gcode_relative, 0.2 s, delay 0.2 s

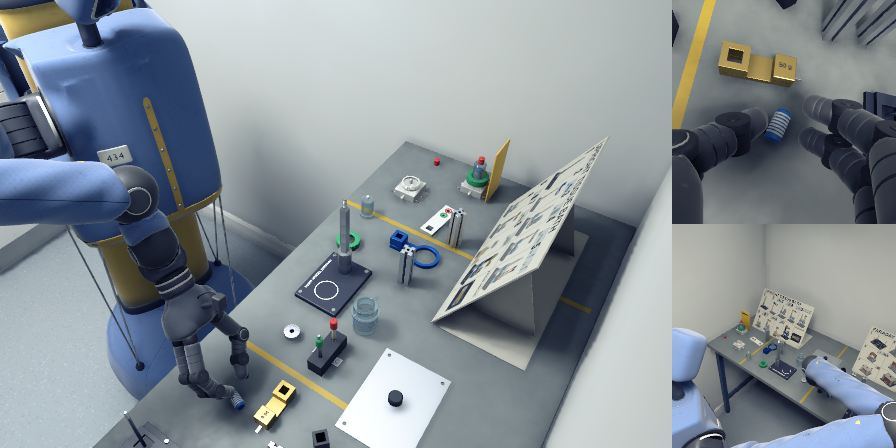R 744 -76 62, 62 8 -78, 41 -88 23, 27, tips 0 -25 176, 15 24 178, -15 24 179. Base. Camera 1252 -192 899, -60 40 -70, 56 83 -1

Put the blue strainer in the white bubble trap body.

G91 G1 X5.5 Y0.3 Z1.2 A-1.0 B7.8 C-0.7 S27.2
